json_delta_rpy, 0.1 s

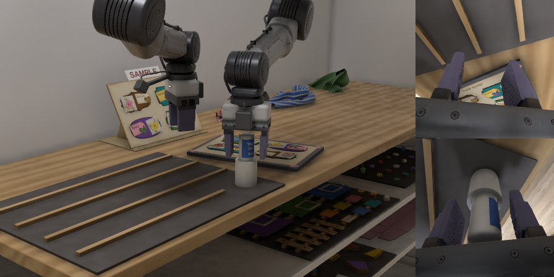R 0 157 79, 0 0 -100, -92 -39 0, 60. L 190 134 108, 0 0 -100, 83 -56 0, 50. Base. Camera -656 1204 441, 57 -78 -26, -81 -59 0

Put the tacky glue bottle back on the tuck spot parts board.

{"right": {"position": {"x": -0.1, "y": 0.1, "z": 8.5}}}
